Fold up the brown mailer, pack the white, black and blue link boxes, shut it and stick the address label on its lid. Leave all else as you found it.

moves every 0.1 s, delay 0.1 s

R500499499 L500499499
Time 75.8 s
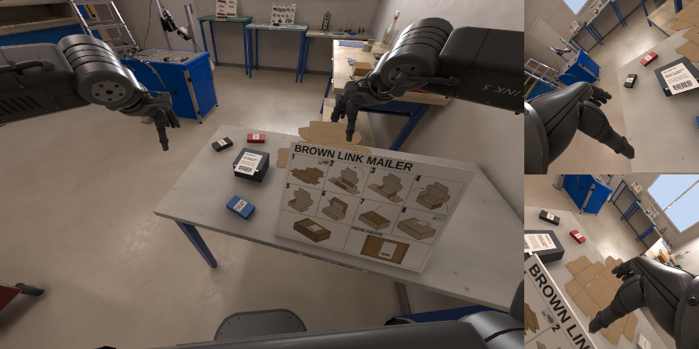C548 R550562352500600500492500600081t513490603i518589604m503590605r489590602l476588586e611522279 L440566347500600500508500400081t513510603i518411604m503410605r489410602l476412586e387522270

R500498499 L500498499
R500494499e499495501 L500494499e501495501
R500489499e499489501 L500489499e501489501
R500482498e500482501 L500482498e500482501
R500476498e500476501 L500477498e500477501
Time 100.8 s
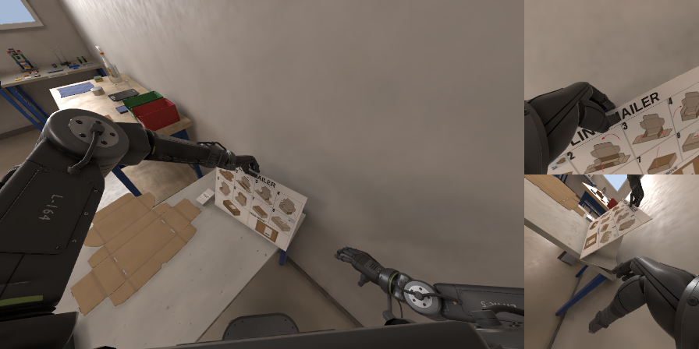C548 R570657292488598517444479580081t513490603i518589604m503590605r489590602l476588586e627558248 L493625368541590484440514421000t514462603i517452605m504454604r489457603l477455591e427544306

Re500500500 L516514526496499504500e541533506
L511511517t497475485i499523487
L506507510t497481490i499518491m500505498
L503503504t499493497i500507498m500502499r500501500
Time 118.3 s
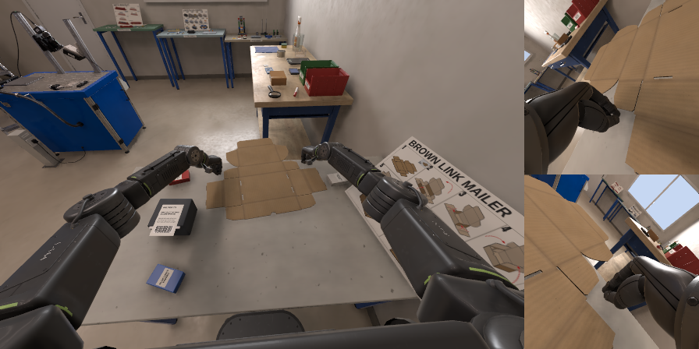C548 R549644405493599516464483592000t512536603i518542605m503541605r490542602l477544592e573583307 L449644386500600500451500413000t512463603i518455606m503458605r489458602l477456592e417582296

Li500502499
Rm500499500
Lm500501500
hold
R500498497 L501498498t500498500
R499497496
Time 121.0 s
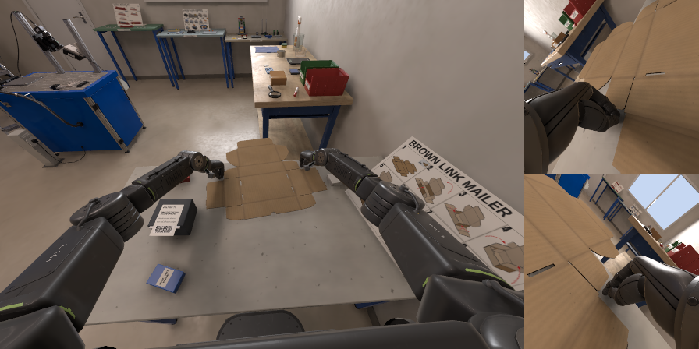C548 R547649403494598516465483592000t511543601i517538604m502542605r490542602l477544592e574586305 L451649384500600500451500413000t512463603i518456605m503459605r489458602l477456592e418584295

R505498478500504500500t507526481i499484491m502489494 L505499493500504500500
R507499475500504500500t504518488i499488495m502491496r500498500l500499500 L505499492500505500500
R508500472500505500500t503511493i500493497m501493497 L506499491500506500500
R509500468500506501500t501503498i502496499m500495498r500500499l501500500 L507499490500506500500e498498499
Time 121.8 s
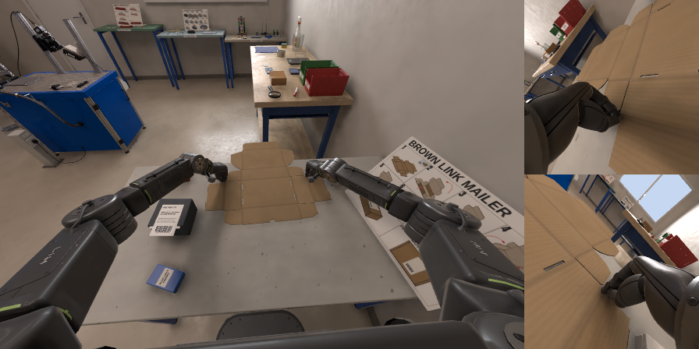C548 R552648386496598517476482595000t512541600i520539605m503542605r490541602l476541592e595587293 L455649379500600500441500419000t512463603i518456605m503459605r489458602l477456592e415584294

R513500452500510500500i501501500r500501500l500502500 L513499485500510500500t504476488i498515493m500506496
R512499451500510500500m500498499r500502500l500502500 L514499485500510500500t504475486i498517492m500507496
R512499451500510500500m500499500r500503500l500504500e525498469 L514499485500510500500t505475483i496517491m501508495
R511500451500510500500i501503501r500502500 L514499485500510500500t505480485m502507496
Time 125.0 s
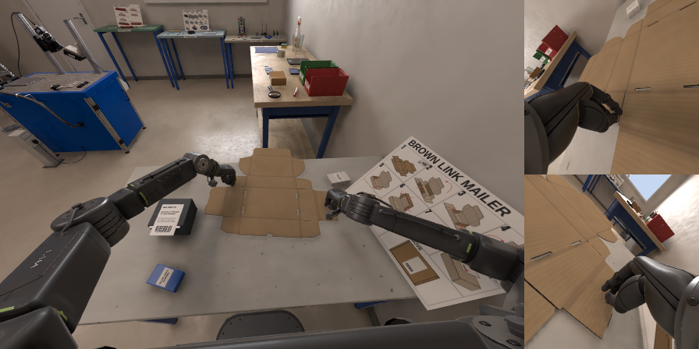C548 R563644344501599512493488599000t509534601i520544606m504545605r490545602l477548592e617581268 L464644371500600500425500433000t513458601i523455605m504460602r489455602l476453591e412584293

R492500563493474499500t501500501i500506501 Lt499503501i498500500
R493505557494477499500t502500501 Lt501501500i498500500
R494506540497483500500t502501502i500505501 L499499498t502500500i498500500
R496504523i499504500 Lt502500500i498500500
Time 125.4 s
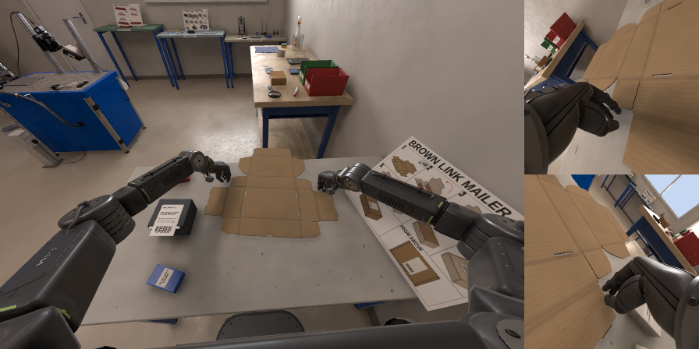C548 R560644366500600501461499592003t509531602i519545606m504547605r490548602l477549592e608581283 L457646377500600500432500427005t508470604i522452606m503452605r489452602l477451592e414584294

R498501508t502501501 Lt502500501m500501500
Li498501500
Ri500504500 Lt502499500
Ri500504500
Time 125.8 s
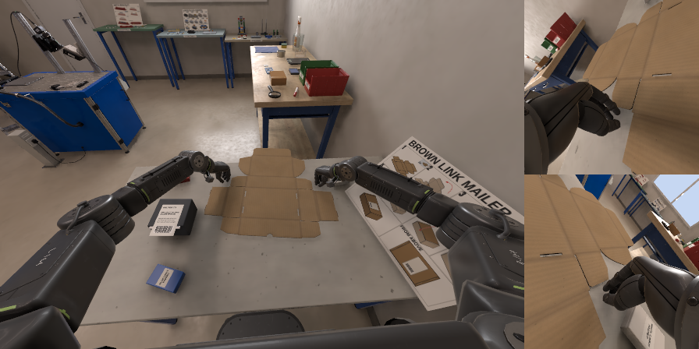C548 R560645372500600500453500588002t511531604i518545606m504547605r490548602l477549592e604581288 L458645377500600500432500427005t510470604i519452606m503453605r489452602l477451592e414584294

Ri500504500 Lt501499500
Rt501500501i500504500
R499500500i500504500 L499500500t501500500i499500499
Ri500504500 Lt501500500
Ri500504500 Li499500500
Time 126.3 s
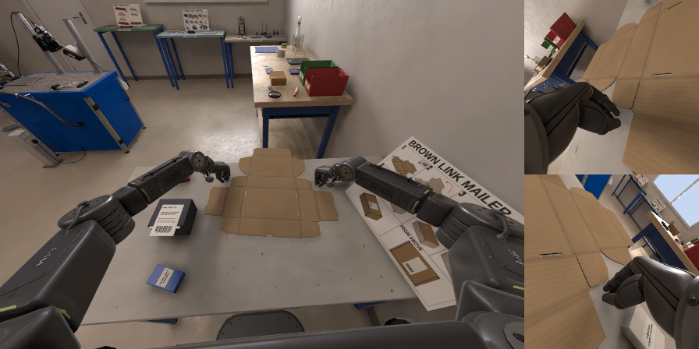C548 R560646372500600500454500589002t512531605i517545606m504547605r490548602l477549592e604581288 L457646377500600500432500427003t512468604i518453605m503453605r489452602l477451592e414584294

Ri501504500
Ri501504500
Ri501504500
Ri500504500
R499502498i500504500 L501502498
R499508497i500504500 L502508497
R497512495i500504500 L503512495
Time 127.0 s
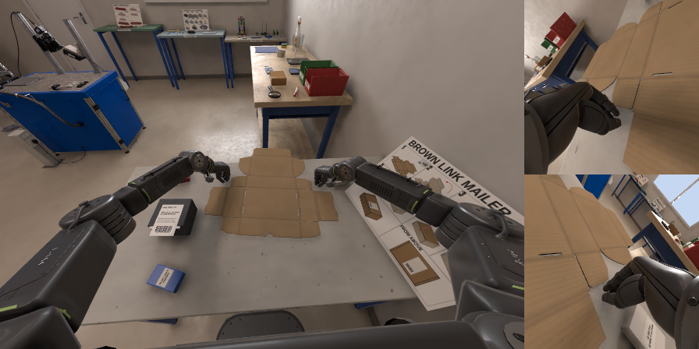C548 R559646372500600500454500589002t512531605i517545606m504547605r490548602l477549592e604582288 L457646377500600500432500427003t512468604i517453605m503453605r489452602l477451592e415584294

R495510493i500504500 L505510492
R494505491i500504500 L506504491
R496501489500501500500i501504500 L506501492
R499501487500502500500i501504500 L505501493500502500500
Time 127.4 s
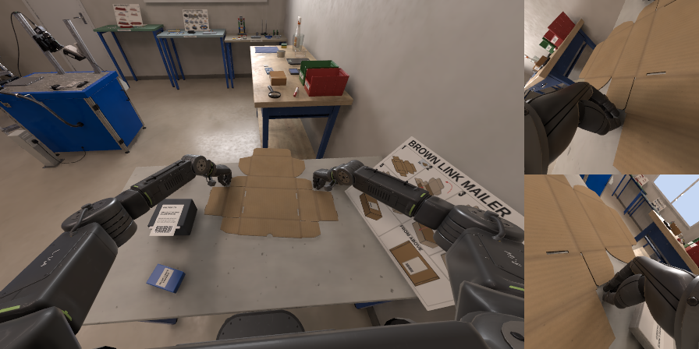C548 R558649371500600501454499589001t511532604i517545606m504547605r490548602l477549592e603583287 L459649376500600500432500427003t512468604i517454605m503453605r489452602l477451592e415586293

R502501483500504500500i501505500 L505501494500503500500i501499500
R504501479500504500500t502498500i500506499 L506500493500504500500
R505501474499505500500 L507500491500505500500e499499501
R506502472499505500500i500505497 L508500491500506500500t502501501
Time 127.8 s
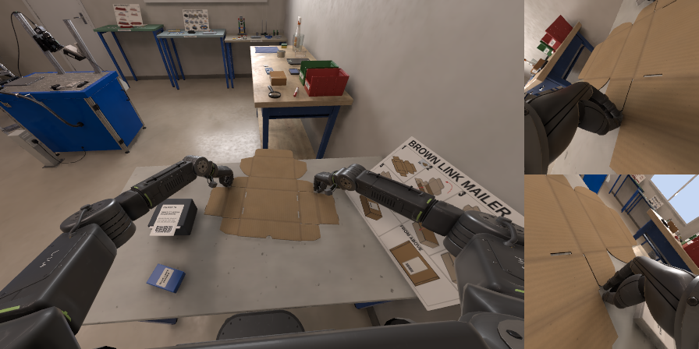C548 R559649366500600501457499590003t513532604i518549607m504547605r490548602l477549592e606583284 L461649374500600500430500429002t511468604i518454605m503453605r489452602l477451592e414586293

R506502472499506500500i501503498 L508500491500506500500i500498501
R505501475500505500500t500498501i500503499 L507500492500505500500
R504501479500504500500t500503499i500498500m500499499 L506501493500504500500
R502501485t500507498i499495500m500498499 L504501495t502502500
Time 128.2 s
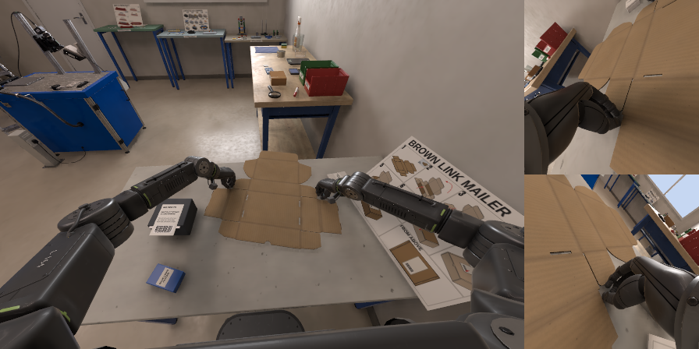C548 R561649358500600501463499593004t513533604i518552604m504547605r490548602l477549592e611582278 L463649371500600500425500433002t512468604i518454605m503453605r489452602l477451592e413586293

R501501491t501509497i500493500 Lt503502500i500498500
R500500495499501500500t500505498i500496499
Rt500504498i500497499 Lt502502501
Rt499493502i500499501m500502501 L500500498i500498501
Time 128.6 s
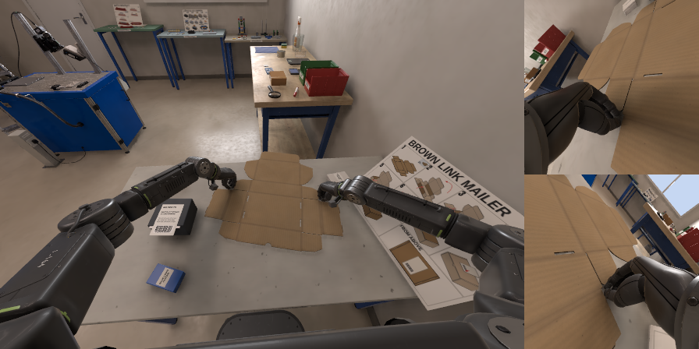C548 R561649355500600501464499593000t513539602i518548604m504545604r490548602l477549592e613581276 L464649371500600500424500435003t513468604i518453605m503453605r489452602l477451592e413586293

hold
hold
Rt500496501
Rt500497501 L500501499
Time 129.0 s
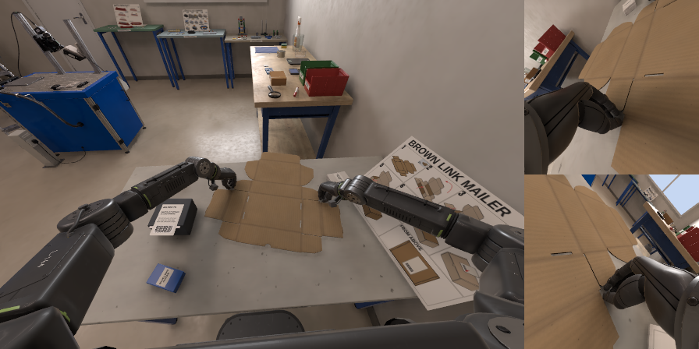C548 R561649355500600500465500594001t512533604i518547605m504547605r490548602l477549592e613581276 L464649371500600500424500435003t513468605i518452606m503453605r489452602l477451592e413586293

hold
R500501501500499499500
R500501504 L499501499500499500500t500502500
R500501502 L500501499
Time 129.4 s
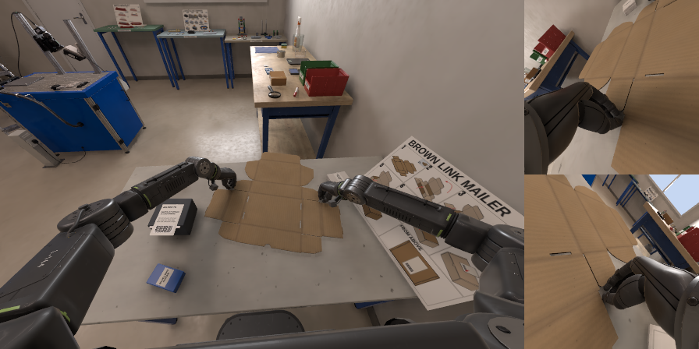C548 R561649355500600500464500593003t513531604i518546605m504547605r490548602l477549592e613581276 L464649371500600500424500435003t513469605i518452606m503453605r489452602l477451592e413586293

R501501498500500500500 L501501498500500500500
R502501491500501500500 L502501496500502500500t500501500i500500499
R502501486500503500500 L504501495500503500500
R503501481500504500500 L506501493500504500500
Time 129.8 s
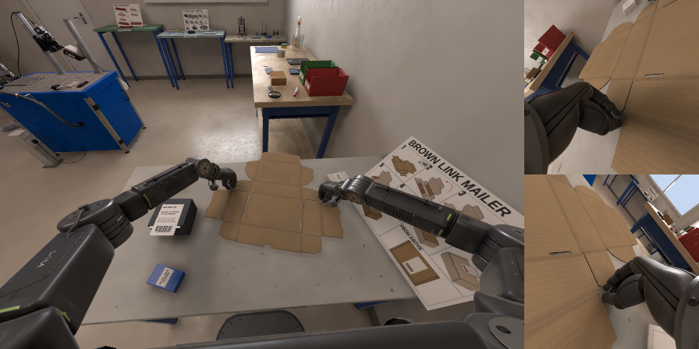C548 R562649354500600500464500593003t513532604i518547605m504547605r490548602l477549592e613581276 L465649370500600500424500435004t512469604i518453605m503453605r489452602l477451592e413586293

R504501477500505500500t500499501 L507501492500505500500i500499500
R504501474500505500500 L508501491500505500500t501496499i500501500
R504501473500505500500 L508501491500505499500t501492497i500503499m501502499
R503501474500505500500 L508500492500505499500t502489496i500505499m501503499
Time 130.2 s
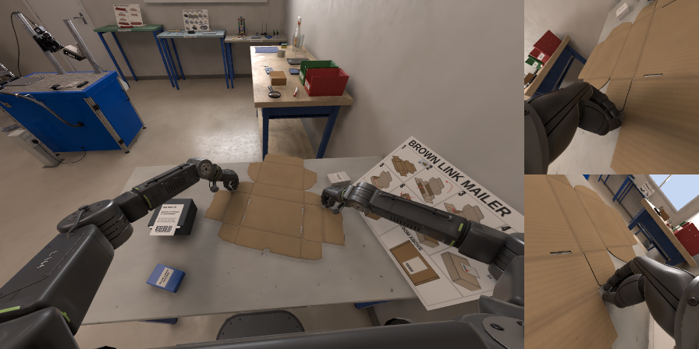C548 R563649347500600500470500595001t512533604i518547605m504547605r490548602l477549592e616580272 L467649368500600500421500439002t512468604i518453604m503453605r489452602l477451592e413586292

R503501477500504500500t500496501i500501500 L507500493500505499500
R502501481500504500500e506493492 L506499494500504500500t501494498i500502499
R502501485 L505500495500503500500t500506502i500498501m500497501
R501501489t500495501 L503500496
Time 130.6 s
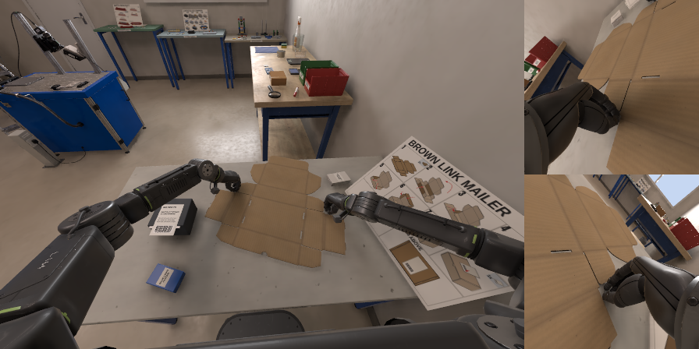C548 R564649340500600501474499597001t512534604i518548605m504547605r490548602l477549592e619578267 L469649366500600500418500443000t513463602i518455604m504455604r489452602l477451592e413587292

R501501493499501500500i500499500 L502500497500501500500
L500500498t500505502i500497501
Rt501495501 Lt501506502
R500501499500500500500 Li500496501
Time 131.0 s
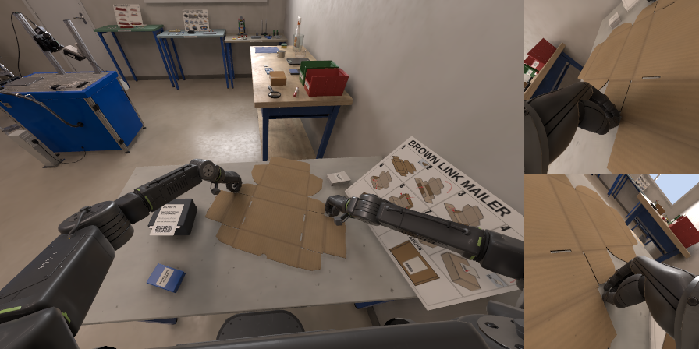C548 R564649339500600500475500597002t512532604i518547605m504547605r490548602l477549592e620576266 L470649366500600500417500444000t512465603i518455604m504453605r489452602l477451592e413587292

Rt501495501 Lt501507502
Lt501508503i500495502
R500500499 L499499499
R501494500 L498494501t502509503i500494502
R502488500t500493500i500503500m500503500r500502500l500503500 L497488502t502512502i500491502m500498500r500498500l500498500
R502479500 L498482502t502511501i501491501
